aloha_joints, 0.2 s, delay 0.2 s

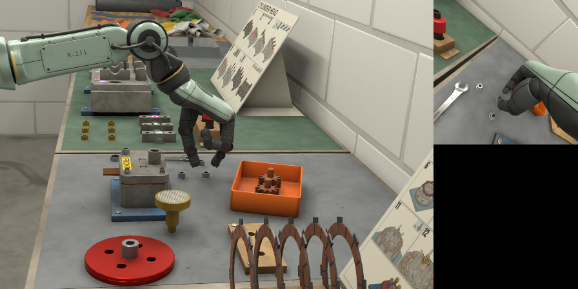R joints -35 13 88 -6 -64 10, 562 344 41, -1 0 -100, 89 45 0, 9, tips 19 36 149, 21 76 150, 8 52 89, -13 49 80. Torso joints 771. Camera 911 -761 452, -27 91 -31, 95 30 5
[-0.618, 0.220, 1.532, -0.099, -1.118, 0.169, 0.08, 0.019, 0.036, 0.149, 0.021, 0.076, 0.150, 0.008, 0.052, 0.089, -0.013, 0.049, 0.080, 0.771]

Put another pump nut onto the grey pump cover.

[-0.619, 0.225, 1.525, -0.100, -1.116, 0.171, 0.08, 0.019, 0.036, 0.149, 0.021, 0.076, 0.150, 0.008, 0.053, 0.089, -0.013, 0.049, 0.080, 0.771]
